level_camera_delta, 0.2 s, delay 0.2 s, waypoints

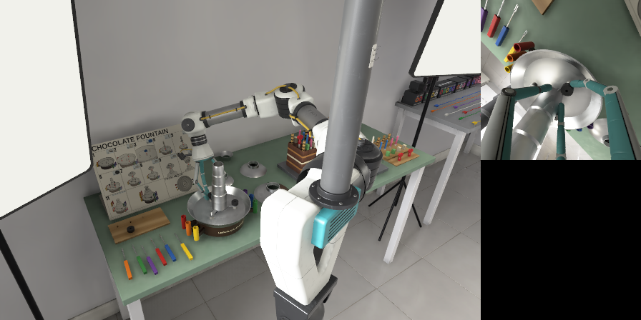R -104 806 1056, 22 92 -32, 59 13 79, 47, tips 0 -28 199, 32 11 200, -24 14 199. Base. Camera 907, 0 52 85, 100 -1 0

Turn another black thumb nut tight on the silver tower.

R491501508493474508496t500500500i490505499m499499500 B500499500
